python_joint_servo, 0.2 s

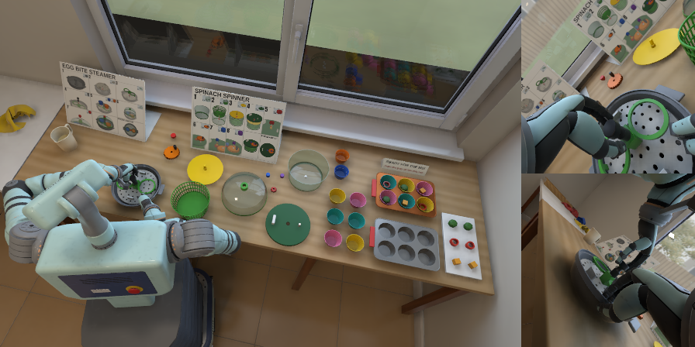R joints 21 23 -63 124 -4 -77 75, 356 32 38, 37 19 -91, 81 41 42, 3, tips 13 33 104, 17 47 104, 4 49 104. L joints 60 49 -64 124 61 -92 94, 445 80 98, -1 0 -100, -94 33 1, 38, tips 13 -14 104, 18 -64 105, 3 -65 105. Torso joints 227. Base. Camera -298 -378 1354, 51 -6 -86, -6 -100 3
right.servo_j([0.362, 0.395, -1.105, 2.158, -0.067, -1.351, 1.303])
right.gripper.move(0.003)
right.move_thumb(0.013, 0.033, 0.104)
right.move_index(0.017, 0.047, 0.104)
right.move_middle(0.004, 0.049, 0.104)
left.servo_j([1.049, 0.851, -1.120, 2.161, 1.067, -1.610, 1.645])
left.gripper.move(0.038)
left.move_thumb(0.013, -0.014, 0.104)
left.move_index(0.018, -0.064, 0.105)
left.move_middle(0.003, -0.065, 0.105)
torso.move(0.227)
base.move(0.000, 0.000, 0.000)

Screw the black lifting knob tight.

right.servo_j([0.361, 0.394, -1.104, 2.159, -0.065, -1.354, 1.302])
right.gripper.move(0.000)
right.move_thumb(0.017, 0.055, 0.093)
right.move_index(0.017, 0.034, 0.098)
right.move_middle(0.004, 0.044, 0.102)
left.servo_j([1.073, 0.686, -1.135, 2.119, 1.247, -2.183, 2.376])
left.gripper.move(0.029)
left.move_thumb(0.013, -0.019, 0.104)
left.move_index(0.018, -0.060, 0.105)
left.move_middle(0.003, -0.060, 0.105)
